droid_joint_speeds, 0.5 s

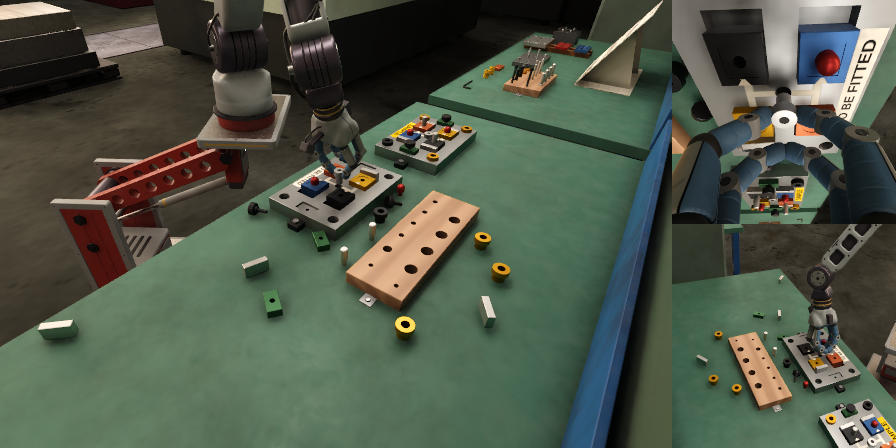R joints 59 25 124 28 44 134, 558 -305 76, 21 30 -93, -81 59 1, 17, tips 19 -16 146, 18 17 147, -18 6 142, -18 -5 142. Torso joints 414. Base. Camera 553 -1070 503, -1 79 -61, 100 3 2

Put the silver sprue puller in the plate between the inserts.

[0.01, 0.03, -0.01, 0.02, 0.01, -0.03, 0.98, 0.000, 0.000, 0.000, 0.000, 0.000, 0.000, 0.000, 0.000, 0.000, 0.000, 0.000, 0.000, 0.000, 0.000, 0.000, 0.000]
